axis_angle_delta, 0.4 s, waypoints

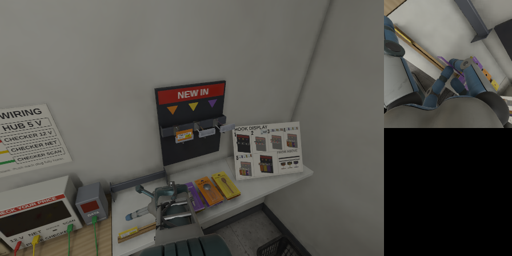R 452 287 129, 51 23 -83, 41 -91 0, 128, tips 0 -126 136, 16 0 161, 0 21 125, 4 0 147. Base. Camera 30 164 728, 87 1 -50, 1 -100 0

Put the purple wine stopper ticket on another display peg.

position: 4.2 -7.1 6.0; rotation: -0.02 -0.98 -0.17 1.5; gripper: 12.8; thumb: 0.0 0.1 0.0; index: -0.9 0.0 -0.4; middle: 0.0 0.0 0.0; ring: 0.2 0.0 -0.2
base: 0.0 0.0 0.0
